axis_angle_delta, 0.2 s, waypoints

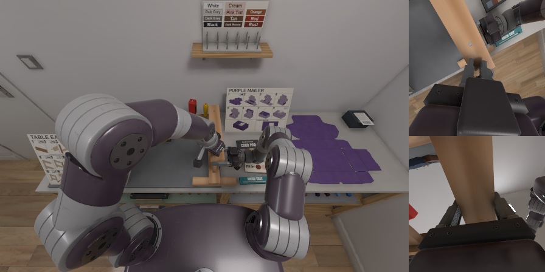R 417 -62 156, 1 100 1, -100 1 5, 70. L 359 -54 308, 24 -24 -94, -63 -78 4, 17. Base. Head -1 53. Camera 16 -2 870, 60 -1 -80, -2 -100 0

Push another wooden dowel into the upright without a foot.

right position: 0.0 -0.1 -0.2; rotation: 0.05 -0.98 -0.17 1.3; gripper: 6.0
left position: -0.1 0.0 0.4
